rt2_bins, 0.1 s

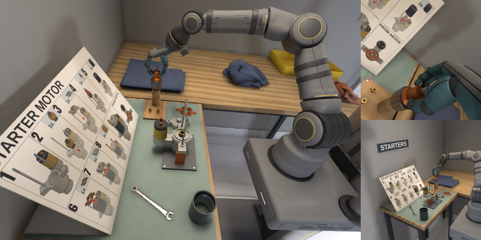R 527 -274 162, 0 0 -100, 99 -13 0, 25, tips 13 21 104, 20 59 105, 6 58 105. Base. Camera 490 357 516, -9 -73 -68, -99 1 12

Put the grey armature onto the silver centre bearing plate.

0 128 128 128 128 128 128 197 128 129 128 128 127 128 128 126 128 128 128 128
